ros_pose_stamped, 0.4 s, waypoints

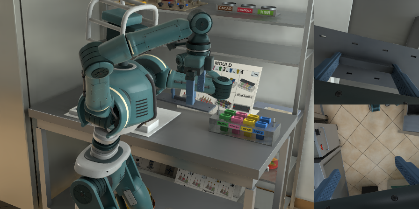R 387 -294 492, 0 0 -100, 0 100 0, 110. L 123 523 157, -1 14 -99, 99 -17 -4, 100. Base. Camera 680 -1477 930, -30 88 -36, 94 33 2
right_pose: {position: {x: 0.3870, y: -0.2942, z: 0.4920}, orientation: {x: 0.000, y: 1.000, z: 0.000, w: 0.000}}
right_gripper: {position: 0.1100}
left_pose: {position: {x: 0.1234, y: 0.5230, z: 0.1568}, orientation: {x: -0.763, y: -0.643, z: -0.041, w: 0.059}}
left_gripper: {position: 0.0995}
base: {forward: 0.0000, left: 0.0000, turn_left: 0.000}

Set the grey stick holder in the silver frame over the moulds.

right_pose: {position: {x: 0.3867, y: -0.2941, z: 0.4920}, orientation: {x: 0.000, y: 1.000, z: 0.001, w: 0.000}}
left_pose: {position: {x: 0.2738, y: 0.5348, z: 0.1572}, orientation: {x: -0.763, y: -0.642, z: -0.047, w: 0.051}}
left_gripper: {position: 0.0850}
base: {forward: -0.0001, left: -0.0001, turn_left: 0.000}
